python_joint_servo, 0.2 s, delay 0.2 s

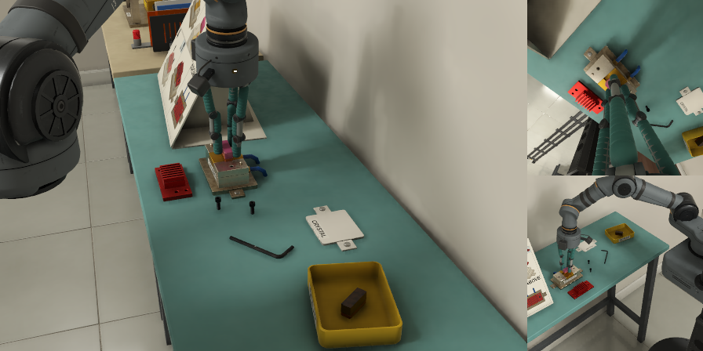R joints 6 -59 58 70 -8 55 -56, 497 393 63, -1 13 -99, 100 0 -1, 23. Torso joints 849. Base. Camera 297 -572 550, 23 84 -49, 96 -27 -2
arm.servo_j([0.100, -1.021, 1.007, 1.222, -0.138, 0.952, -0.975])
arm.gripper.move(0.023)
torso.move(0.849)
base.move(0.000, 0.000, 0.000)

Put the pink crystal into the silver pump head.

arm.servo_j([-0.066, -0.877, 1.061, 1.117, -0.306, 1.130, -0.935])
arm.gripper.move(0.017)
